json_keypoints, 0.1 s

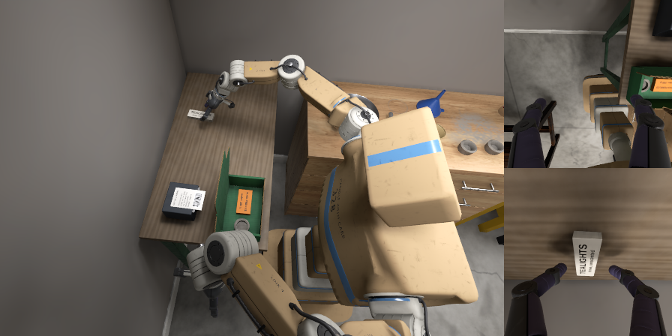R 576 -572 897, 52 -7 -85, 14 99 0, 65, tips 0 -41 146, 0 40 147. L 431 168 1085, 0 0 -100, 0 -100 0, 126, tips 0 75 146, 0 -74 147. Base. Camera 362 251 1856, -1 -49 -87, -100 -3 3
{"right": {"points": [513.1, -563.3, 999.0, 570.3, -614.1, 897.2, 581.9, -529.9, 897.2], "thumb": [0.0, -41.1, 146.1], "index": [0.0, 40.5, 146.7]}, "left": {"points": [431.3, 167.6, 1204.9, 431.1, 94.7, 1084.9, 431.2, 240.8, 1085.0], "thumb": [0.0, 74.6, 146.0], "index": [0.0, -74.0, 146.6]}, "base": [0.0, 0.0, 0.000]}

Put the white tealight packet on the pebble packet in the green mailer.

{"right": {"points": [525.6, -567.6, 976.6, 583.9, -619.7, 875.9, 596.8, -535.0, 876.1], "thumb": [0.0, -41.4, 146.1], "index": [0.0, 41.0, 146.8]}, "left": {"points": [431.1, 168.1, 1204.8, 431.0, 95.1, 1084.8, 431.1, 241.2, 1084.8]}}
